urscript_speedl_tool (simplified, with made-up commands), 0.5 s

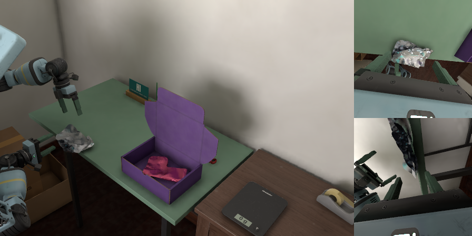R -520 982 1212, 58 3 81, -1 100 -3, 61. L -435 867 1298, 25 95 -20, 74 -31 -59, 110. Base. Camera 1000, 3 56 83, 100 -5 0

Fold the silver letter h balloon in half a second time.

right: speedl(in_tool([-0.030, 0.009, 0.018, 0.02, -0.13, -0.01]), a=5)
right: rq_move(128)
left: speedl(in_tool([0.000, 0.000, 0.000, 0.00, 0.00, 0.00]), a=5)
left: rq_move(0)
set_base([0.000, 0.000, 0.000])
